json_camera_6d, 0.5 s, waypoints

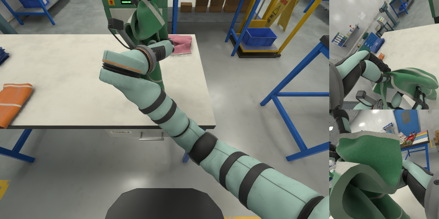R -19 -202 414, -17 -58 80, 98 -14 10, 2, tips 14 35 101, 18 49 104, 4 51 104. L -57 -260 329, -8 53 85, 95 31 -10, 4, tips 5 -24 105, 18 -39 104, 5 -43 106. Base. Head 0 46. Camera 1306, 0 -56 -83
{"right": {"position": [-0.019, -0.202, 0.414], "rotation": [-0.056, -0.803, -0.593, 0.984, -0.144, 0.103], "gripper": 0.002, "thumb": [0.014, 0.035, 0.101], "index": [0.018, 0.049, 0.104], "middle": [0.004, 0.051, 0.104]}, "left": {"position": [-0.057, -0.260, 0.329], "rotation": [0.312, -0.793, 0.523, 0.946, 0.309, -0.097], "gripper": 0.004, "thumb": [0.005, -0.024, 0.105], "index": [0.018, -0.039, 0.104], "middle": [0.005, -0.043, 0.106]}, "base": [0.000, 0.000, 0.000], "head": [0.000, 0.798]}

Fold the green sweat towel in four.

{"right": {"position": [-0.019, -0.203, 0.414], "rotation": [-0.056, -0.803, -0.593, 0.984, -0.144, 0.103], "gripper": 0.000, "thumb": [0.014, 0.043, 0.099], "index": [0.017, 0.042, 0.102], "middle": [0.004, 0.047, 0.103]}, "left": {"position": [-0.057, -0.260, 0.328], "rotation": [0.312, -0.793, 0.524, 0.946, 0.308, -0.097], "gripper": 0.000, "thumb": [0.014, -0.048, 0.098], "index": [0.016, -0.030, 0.100], "middle": [0.004, -0.034, 0.102]}, "base": [0.000, 0.000, 0.000], "head": [0.000, 0.796]}
